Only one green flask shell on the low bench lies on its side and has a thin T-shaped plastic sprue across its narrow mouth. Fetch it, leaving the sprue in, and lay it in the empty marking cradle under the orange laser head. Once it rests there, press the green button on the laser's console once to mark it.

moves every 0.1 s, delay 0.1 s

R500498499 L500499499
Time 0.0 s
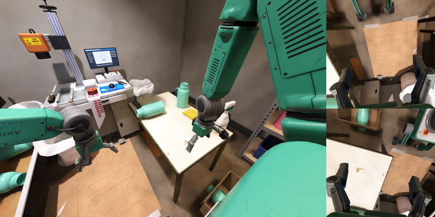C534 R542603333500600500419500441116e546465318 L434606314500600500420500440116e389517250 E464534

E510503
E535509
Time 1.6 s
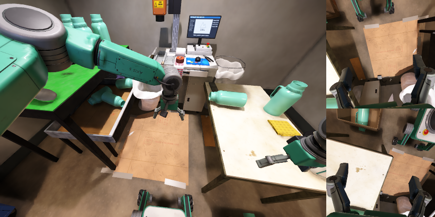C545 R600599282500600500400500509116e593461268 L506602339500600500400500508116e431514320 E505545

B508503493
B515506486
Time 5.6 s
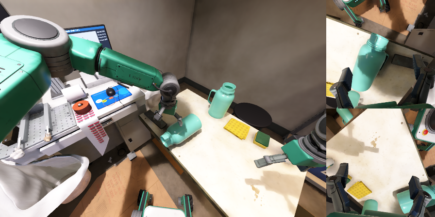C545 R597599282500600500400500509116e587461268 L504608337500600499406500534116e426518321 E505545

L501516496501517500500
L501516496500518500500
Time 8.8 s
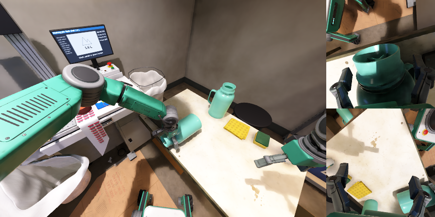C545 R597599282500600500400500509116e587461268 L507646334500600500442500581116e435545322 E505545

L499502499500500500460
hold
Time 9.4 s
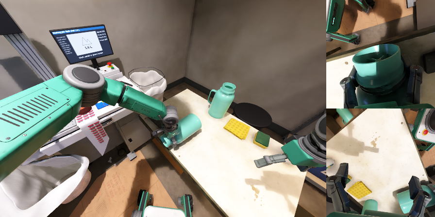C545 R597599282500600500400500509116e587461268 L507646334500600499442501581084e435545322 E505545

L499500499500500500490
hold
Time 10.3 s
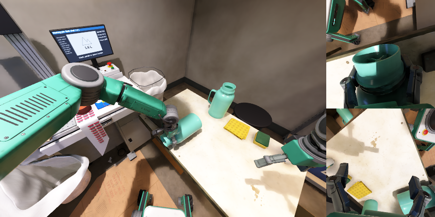C545 R597599282500600500400500509116e587461268 L507643334500600500442500582084e435544322 E505545

L498452498
L496448495500499500500
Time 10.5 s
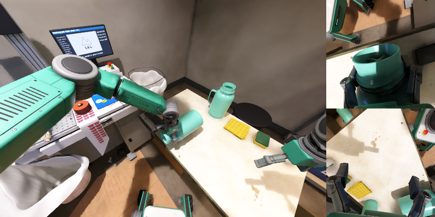C545 R597599282500600500400500509116e587461268 L507634334500600500442500582084e433538322 E505545

L495451490500496500500
L493458487500490500500
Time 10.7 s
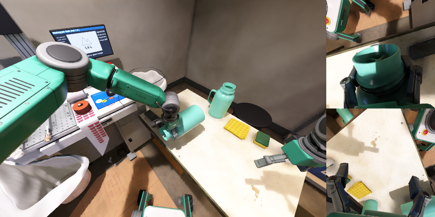C545 R597599282500600500400500509116e587461268 L506623333500600500442500581084e430531323 E505545

L493465485500485500500
L492469484500482500500
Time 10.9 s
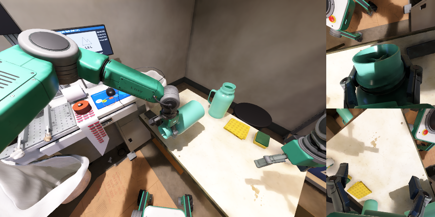C545 R597599282500600500400500509116e587461268 L505615330500600501435499576084e427524322 E505545

R499500500 L491471481500482499500
L489471480500482499500
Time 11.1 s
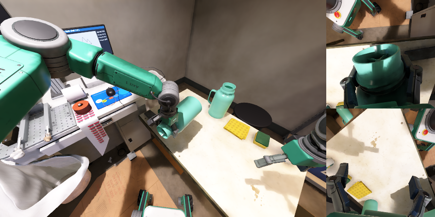C545 R597599282500600500400500509116e587461268 L503608327500600501425499566084e425519321 E505545

L489471478499482500500
L490471479499481500500
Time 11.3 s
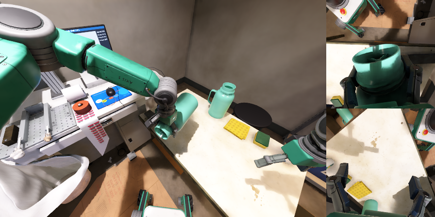C545 R597599282500600500400500509116e587461268 L501602322501600501417500556084e422514320 E505545

L490472479500481500500
L490472479500482500500
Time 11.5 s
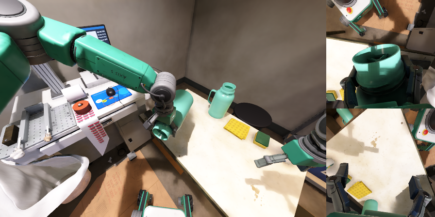C545 R597599282500600500400500509116e587461268 L500596318500600500410500544084e420509319 E505545

L490471478500482500500
L490472479500482500500
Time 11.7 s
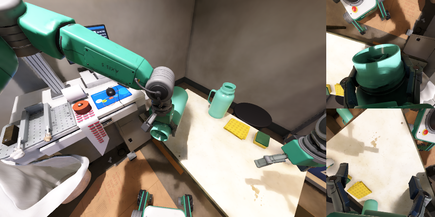C545 R597599282500600500400500509116e587461268 L498590314501600500405500532084e417504317 E505545

L490475481500484500500
L492481485500488500500e507482492
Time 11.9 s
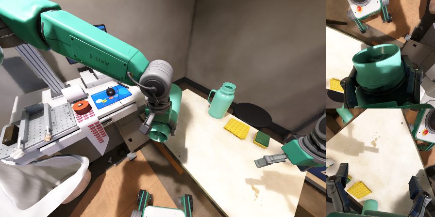C545 R597599282500600500400500509116e587461268 L496584309501600501402500519084e415499315 E505545

L494487490500491500500
L497493495
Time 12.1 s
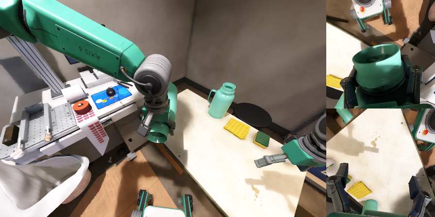C545 R597600282500600500400500509116e587461268 L495581307500600501401500511084e414495313 E505545

L498498498
L498500499500500500500
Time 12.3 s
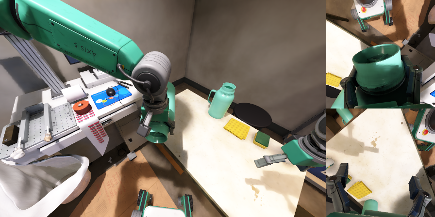C545 R597600282500600500400500509116e587461268 L495579306500600500400500509084e413493312 E505545

hold
hold
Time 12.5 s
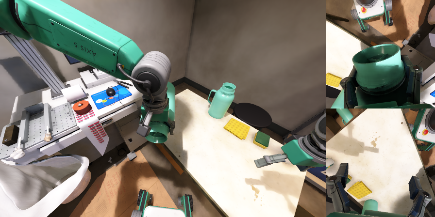C545 R597600282500600500400500509116e587461268 L494579306500600500400500508084e413493312 E505545

B504501506
B511503516
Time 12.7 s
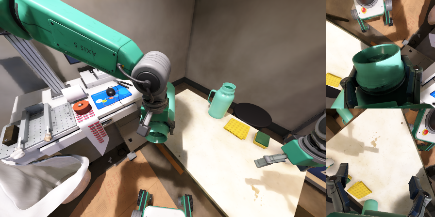C545 R597600282500600500400500509116e587461268 L494579306500600500400500508084e413493312 E505545

B520506529
B527508540
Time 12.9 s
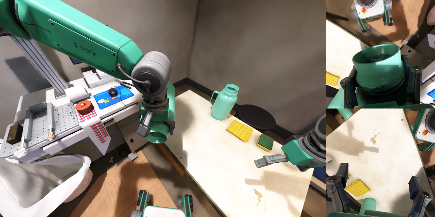C544 R597600283500600500400500509116e587461267 L494579306500600500400500508084e413494312 E505545

B534510551
B540513560
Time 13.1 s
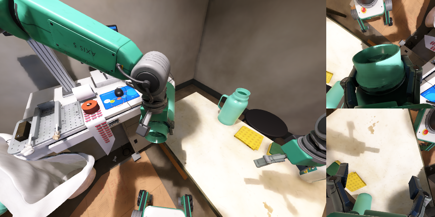C544 R597600283500600500400500509116e587461265 L494579306500600500400500508084e414494312 E505545

B545515568
B549516575
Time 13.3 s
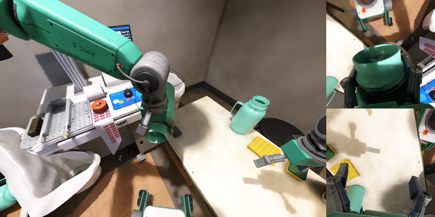C544 R597600283500600500400500509116e587461264 L494580306500600500400500508084e414494312 E505545

B553519578
B553518581
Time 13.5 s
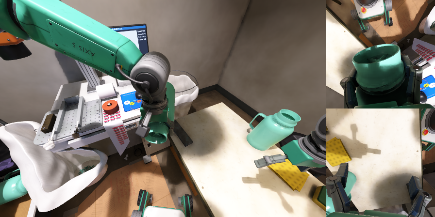C545 R597600281500600499400500509116e588461261 L494580305500600500400500508084e415493309 E505545

B553518582
B552517580
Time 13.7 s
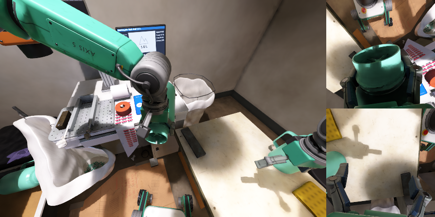C545 R598599281500600500400500509116e590461261 L495580304501600500400501508084e417493309 E505545

B549516576
B545515571
